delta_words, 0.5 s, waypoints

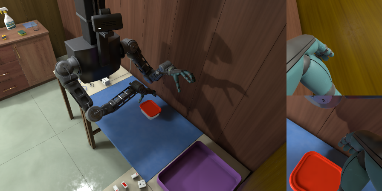R 89 1123 1099, 2 100 1, 78 -2 62, 96, tips 13 -25 116, 21 120 116, 4 119 117, -13 119 114. L 286 755 852, 34 38 -86, -35 90 26, 96, tips 15 12 123, 21 -106 124, 4 -106 125, -13 -107 122. Base. Camera 1312, 4 70 71, 100 -6 0

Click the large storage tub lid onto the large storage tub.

R left 3 up 7 near 1 tipaway 0t502499499i500499499m500500499r500501500 L right 0 B500500500
